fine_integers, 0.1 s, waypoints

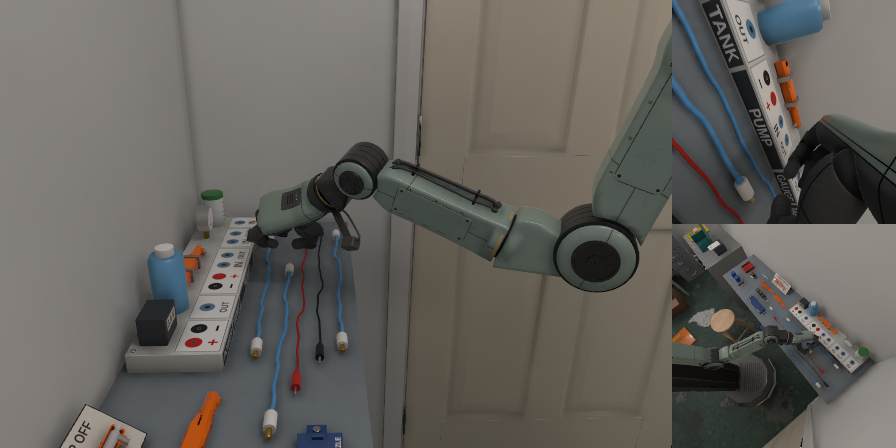R 694 48 55, 39 -51 -77, 83 56 5, 11, tips 22 35 129, 24 78 130, 8 53 90, -14 49 80. Base. Camera 105 768 467, 51 -77 -37, -84 -55 0
69376,4838,5511,11874,21750,-3648,1104,2228,3497,12853,2353,7763,13036,782,5257,8956,-1352,4857,8008,0,0,0

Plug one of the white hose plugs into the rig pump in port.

69294,5007,5066,11801,21788,-3616,1040,2225,3488,12854,2323,7728,13076,779,5257,9030,-1351,4864,8011,4,0,4
